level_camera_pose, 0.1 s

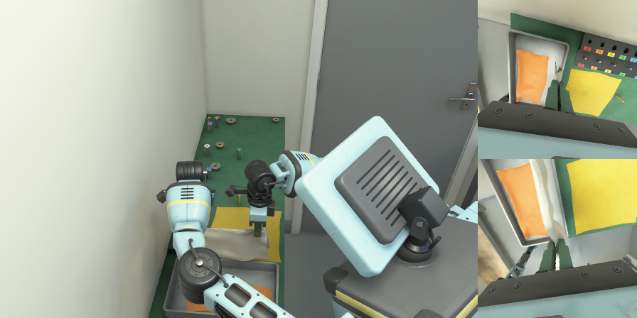R 53 932 875, -1 100 -2, 9 2 100, 8. L -135 932 892, 0 100 0, 10 0 99, 2. Base. Camera 1148, 0 60 80, 100 0 0
R513733469499600498509502600008 L466733473500600500510500599002 B500500500

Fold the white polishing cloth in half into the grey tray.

R513733469499600498509502600006 L466733473500600500510500599003
